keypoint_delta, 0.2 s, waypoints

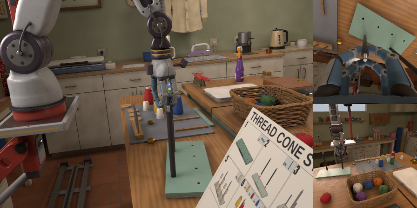R 8 261 925, 0 100 0, 40 0 -92, 9, tips 19 -12 146, 18 13 146, -18 5 143, -18 -5 143. Base. Camera 458, -2 27 96, 100 8 0

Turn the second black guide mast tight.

R498500509513500493486500507t500519491i500471485m500480488r500521488 B500500500
